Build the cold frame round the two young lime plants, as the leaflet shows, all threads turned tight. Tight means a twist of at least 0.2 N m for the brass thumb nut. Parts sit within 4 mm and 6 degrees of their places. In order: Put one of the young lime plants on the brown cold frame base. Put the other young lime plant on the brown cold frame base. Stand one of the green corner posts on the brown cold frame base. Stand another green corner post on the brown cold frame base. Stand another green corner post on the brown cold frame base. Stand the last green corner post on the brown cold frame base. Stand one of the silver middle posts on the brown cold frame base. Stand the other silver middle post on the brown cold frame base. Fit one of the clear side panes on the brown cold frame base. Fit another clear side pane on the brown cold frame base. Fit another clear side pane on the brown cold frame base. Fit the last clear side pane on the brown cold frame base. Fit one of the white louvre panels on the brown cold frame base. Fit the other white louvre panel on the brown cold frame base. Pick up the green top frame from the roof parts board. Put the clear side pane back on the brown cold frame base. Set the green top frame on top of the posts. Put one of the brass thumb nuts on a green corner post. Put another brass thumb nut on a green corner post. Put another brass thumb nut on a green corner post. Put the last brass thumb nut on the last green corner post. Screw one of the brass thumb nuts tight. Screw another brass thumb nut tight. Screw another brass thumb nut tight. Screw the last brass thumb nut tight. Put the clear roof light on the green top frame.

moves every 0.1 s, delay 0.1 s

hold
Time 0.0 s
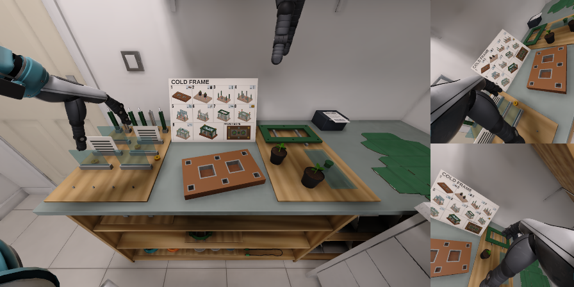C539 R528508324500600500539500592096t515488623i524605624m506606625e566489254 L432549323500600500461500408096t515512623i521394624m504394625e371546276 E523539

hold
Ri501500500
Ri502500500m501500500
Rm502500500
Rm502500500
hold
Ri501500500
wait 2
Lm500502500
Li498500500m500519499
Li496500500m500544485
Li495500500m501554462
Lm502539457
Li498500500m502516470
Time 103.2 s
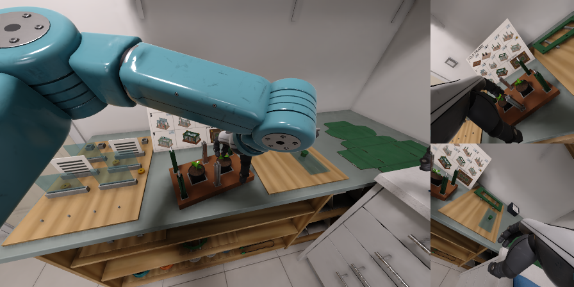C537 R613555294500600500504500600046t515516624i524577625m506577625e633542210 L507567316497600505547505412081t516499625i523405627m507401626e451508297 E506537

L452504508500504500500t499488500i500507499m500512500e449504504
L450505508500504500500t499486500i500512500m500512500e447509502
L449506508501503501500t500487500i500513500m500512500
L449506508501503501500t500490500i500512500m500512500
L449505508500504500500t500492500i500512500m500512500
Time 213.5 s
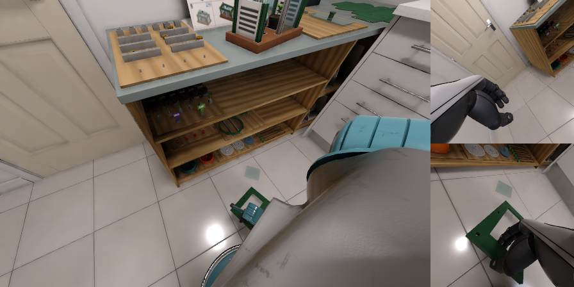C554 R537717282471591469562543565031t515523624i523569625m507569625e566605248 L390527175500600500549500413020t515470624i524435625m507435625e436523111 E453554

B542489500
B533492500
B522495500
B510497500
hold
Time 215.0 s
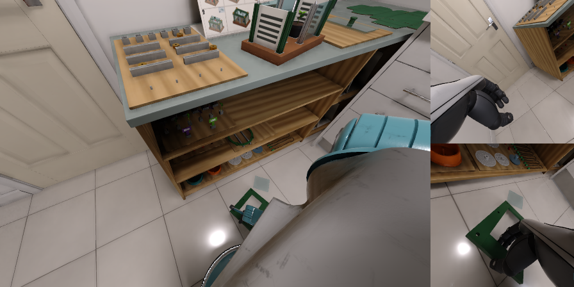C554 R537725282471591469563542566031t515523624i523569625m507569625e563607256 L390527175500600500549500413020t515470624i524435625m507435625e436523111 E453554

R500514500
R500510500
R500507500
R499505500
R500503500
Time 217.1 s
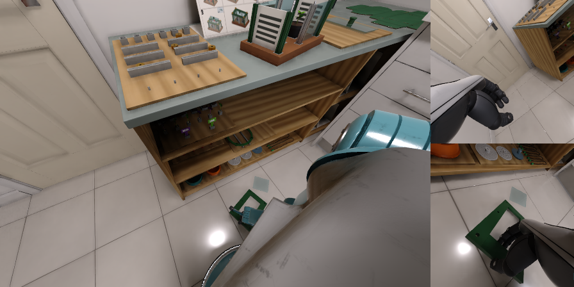C554 R537732282470590469562543565031t514523624i523569625m507569625e553610264 L390527175500600500549500413020t515470624i524435625m507435625e436523111 E453554

B500489500
B500488500
B500487500
B500486500
B500485499
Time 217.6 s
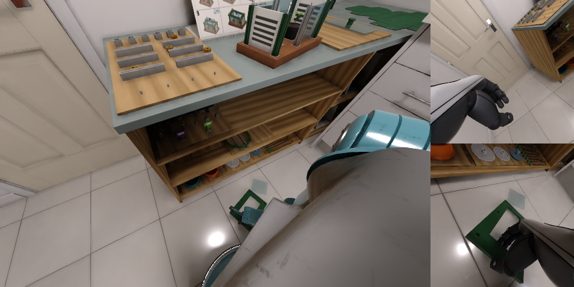C554 R537732282470590469562543565031t514523624i523569625m507569625e553610263 L390527176500600500549500413020t515470624i524435625m507435625e435523111 E453554

B500485499
B500485500
Rt504533488i499482494 B500484500
B500484500
B500484500
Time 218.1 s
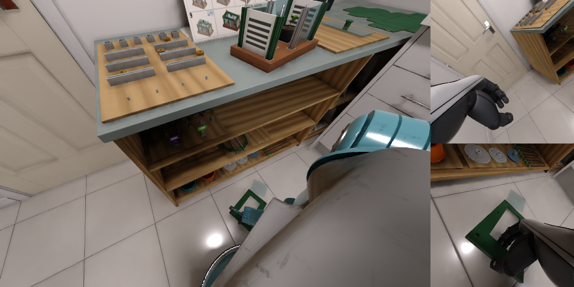C554 R537732282470590469562543565031t514523624i524569625m507569625e552610263 L390527175500600500549500413020t515470624i524435625m507435625e435523111 E453554

B501485500
B501485500
B500486500
B500488500
B500489500
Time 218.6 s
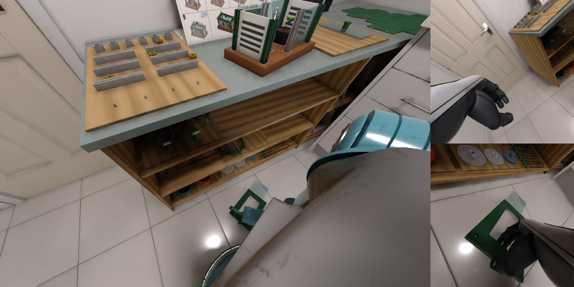C554 R537732282470590469562543565031t515523624i525569625m507569625e552610263 L390527175500600500549500413020t515470624i524435625m507435625e435523111 E453554

B500490500
B500492499
Rt505534488 B500494499
B500495500
hold
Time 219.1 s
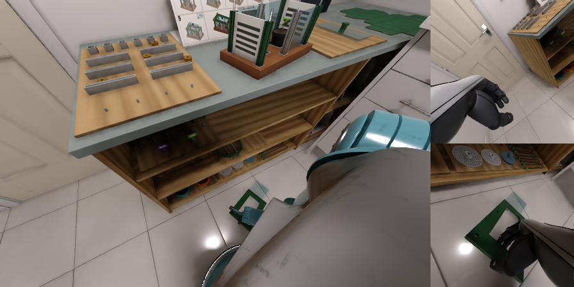C554 R537732282470590469562543565031t515523624i525569625m507569625e553610264 L390527175500600500549500413020t515470624i524435625m507435625e436523111 E453554

hold
hold
hold
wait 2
B501499498
B503499496
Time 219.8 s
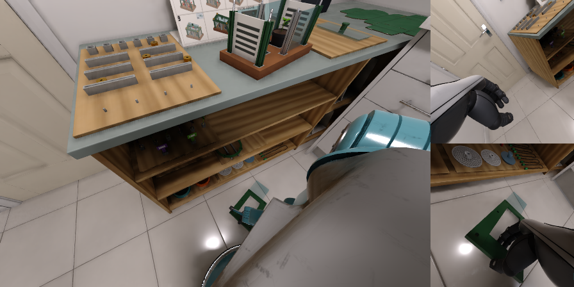C554 R537732282470590469562543565031t515523624i525569625m507569625e553610264 L390527175500600500549500413020t515470624i524435625m507435625e436523111 E453554

B505499494
B506498492
B507497490
B508497488
B509497486
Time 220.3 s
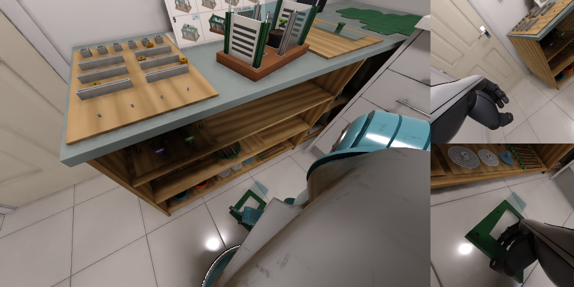C554 R537732282470590469562543565031t515523624i525569625m507569625e553610264 L390527176500600500549500413020t515470624i524435625m507435625e436524111 E453554

B510496485
B512496483
B513495482
B513495481
B514495480
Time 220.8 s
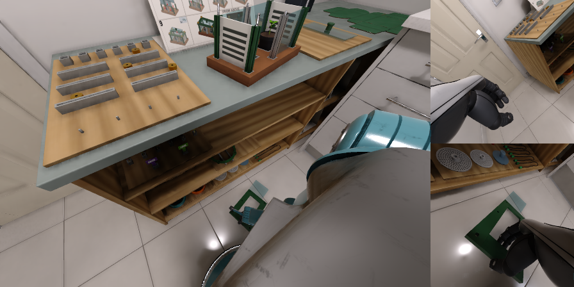C554 R537732282470590469562543565031t515523624i525569625m507569625e553610264 L390527175500600500549500413020t515470624i524435625m507435625e436523111 E453554

B514495479
B515494478
B515494478
B515494478
B515495478
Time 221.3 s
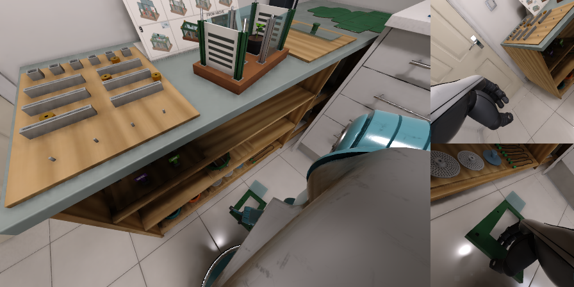C554 R537732282470590469562543565031t515523624i525569625m507569625e553610264 L390527175500600500549500413020t515470624i524435625m507435625e436523111 E453554

B516495478
B516494478
B515494478
B514495479
B514495480
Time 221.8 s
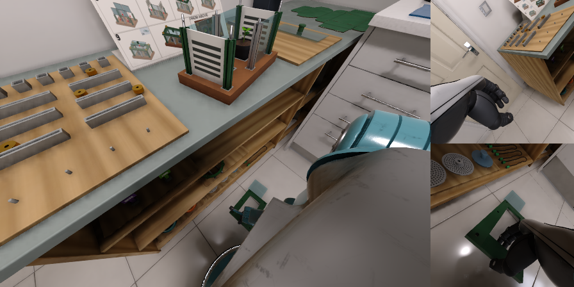C554 R537732282470590469562543565031t515523624i525569625m507569625e553610264 L390527175500600500549500413020t515470624i524435625m507435625e436523111 E453554

B513495481
B512495482
B511496483
B511496485
B510497487
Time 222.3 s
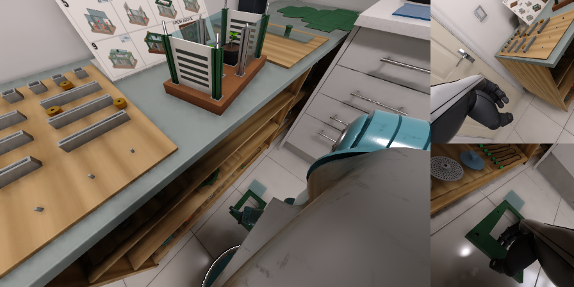C554 R537732282470590469562543565031t515523624i525569625m507569625e553610264 L390527175500600500549500413020t515470624i524435625m507435625e436523111 E453554

B508497488
B506498490
B505498492
B505498494
B503499496
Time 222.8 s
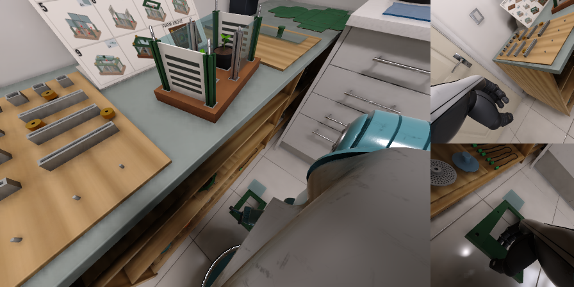C554 R537732282470590469562543565031t515523624i525569625m507569625e553610264 L390527175500600500549500413020t515470624i524435625m507435625e436523111 E453554

hold
hold
B500499500
B500498500
B500497500
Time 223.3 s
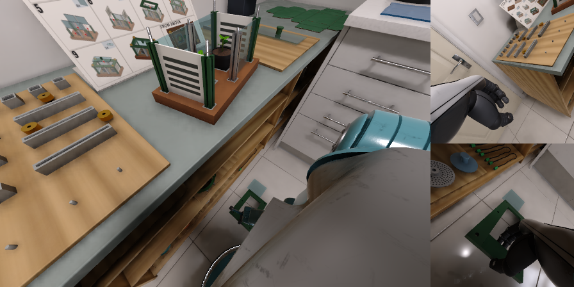C554 R537732282470590469562543565031t516523624i525569625m507569625e553610264 L390527176500600500549500413020t515470624i524435625m507435625e436523111 E453554

B500496500
B499496500
B499495500
B499494500
B499493500
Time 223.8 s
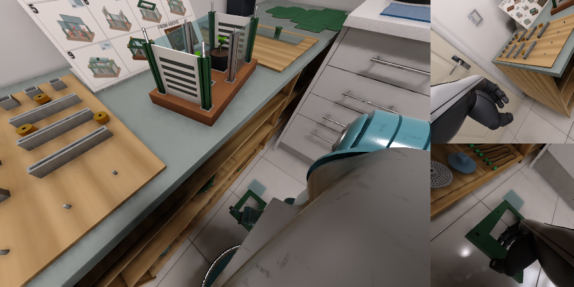C554 R537732282470590469562543565031t516523624i525569625m507569625e553610264 L390527176500600500549500413020t515470624i524435625m507435625e436524112 E453554

B499493500
B499492500
B498491500
B498490500
B498490500
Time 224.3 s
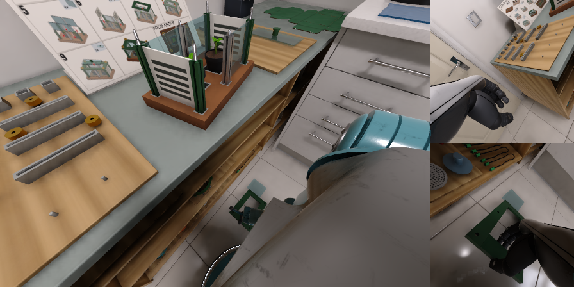C554 R537732282470590469562543565031t516523624i525569625m507569625e554610264 L390527175500600500549500413020t515470624i524435625m507435625e436523112 E453554

B498489500
Rt505534488i497481494 B498488500
B498488500
B498487500
B498487500
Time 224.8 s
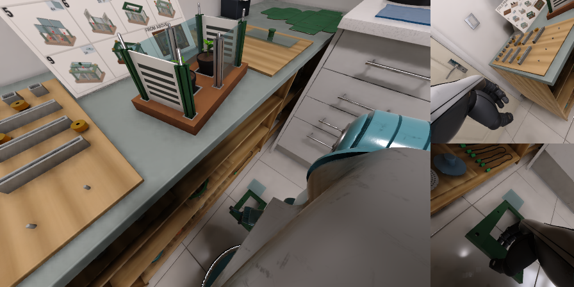C554 R537732282470590469562543565031t516523624i525569625m507569625e553610264 L390527175500600500549500413020t515470624i524435625m507435625e436523111 E453554

B498486500
B498486500
B497485500
B497485500
B497484500
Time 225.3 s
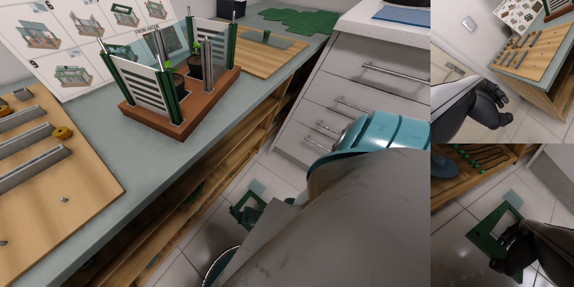C554 R537732282470590469562543565031t516523624i524569625m507569625e553610264 L390527175500600500549500413020t515470624i524435625m507435625e436523111 E453554

B498484500
B498484500
B497484500
B497483500
B497483500
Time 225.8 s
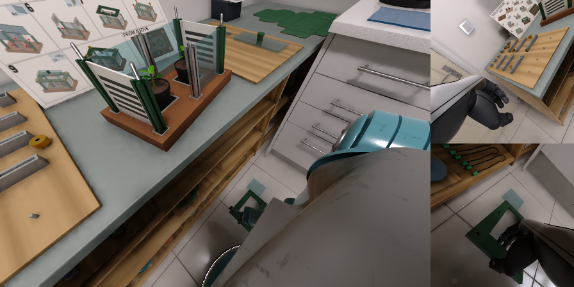C554 R537732282470590469562543565031t516523624i524569625m507569625e553610264 L390527175500600500549500413020t515470624i524435625m507435625e436523111 E453554

B497483500
B497483500
B497483500
B497483500
B497483500
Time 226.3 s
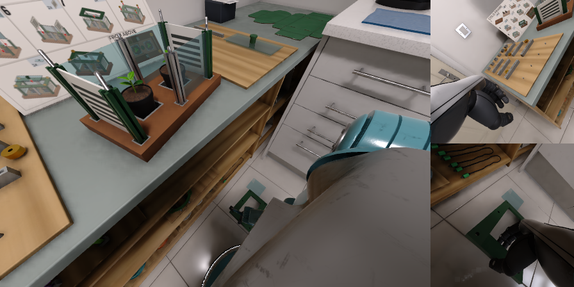C554 R537732282470590469562543565031t516523624i524569625m507569625e553610264 L390527175500600500549500413020t515470624i524435625m507435625e436523111 E453554

B497483500
B497483500
B497484500
B498484500
Rt503534488 B498484500
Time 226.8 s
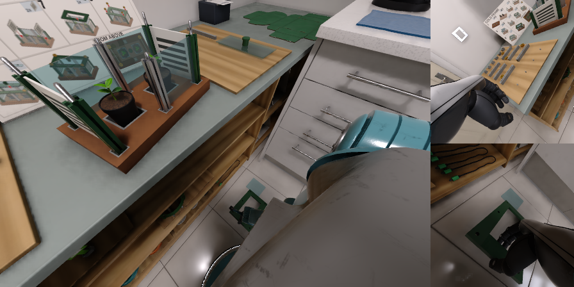C554 R537732282470590469562543565031t516523624i524569625m507569625e553610264 L390527175500600500549500413020t515470624i524435625m507435625e436523111 E453554

B497484500
B497484500
B497485500
B498486500
B498486500
